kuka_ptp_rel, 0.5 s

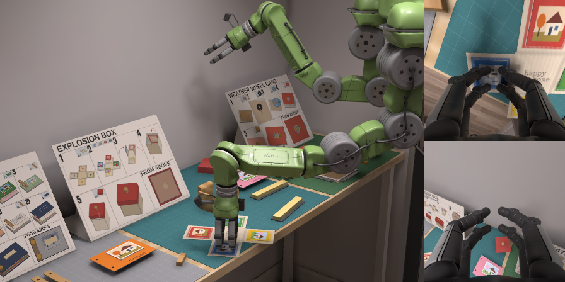R joints 17 -19 96 70 39 -112 125, 582 -338 441, 80 -20 -57, -24 -97 0, 12, tips 18 -14 147, 18 14 147, -18 14 147, -18 -14 147. L joints 4 -1 55 42 39 -117 117, 543 228 17, 1 0 -100, -15 -99 0, 11, tips 18 14 147, 18 -13 147, -18 -13 146, -18 12 146. Torso joints 728. Base. Camera 568 1766 833, 1 -95 -32, -100 0 -1

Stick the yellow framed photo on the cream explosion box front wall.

R: PTP_REL {A1 0.00, A2 -0.11, A3 0.08, A4 0.11, A5 0.03, A6 -0.08, A7 0.04}
R: GRIP(12.7)
L: PTP_REL {A1 1.30, A2 3.40, A3 -1.94, A4 -2.05, A5 -0.48, A6 0.91, A7 -1.79}
L: GRIP(13.0)
L: SET_ring({ring_x 0.0, ring_y 2.6, ring_z 0.5})
